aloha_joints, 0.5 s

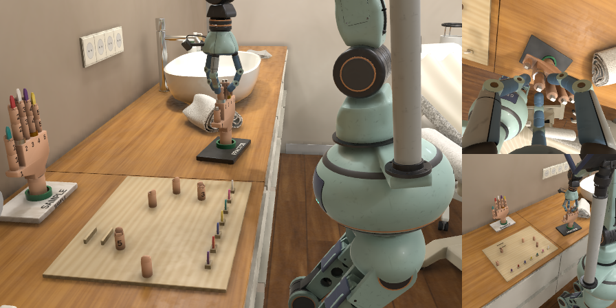R joints 20 -1 123 5 50 78, 328 -114 201, 1 2 -100, -20 -98 -2, 34, tips 0 -25 146, 22 12 147, -22 12 147. Torso joints 272. Base. Camera 150 1108 482, 12 -93 -36, -99 -12 -1
[0.349, -0.014, 2.147, 0.087, 0.876, 1.369, 0.24, 0.000, -0.025, 0.146, 0.022, 0.012, 0.147, -0.022, 0.012, 0.147, 0.272, 0.000, 0.000, 0.000]

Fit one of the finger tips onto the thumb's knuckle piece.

[0.152, -0.032, 2.103, 0.037, 0.927, 1.220, 0.13, 0.000, -0.017, 0.144, 0.011, 0.006, 0.142, -0.012, 0.007, 0.142, 0.272, 0.000, 0.000, 0.000]
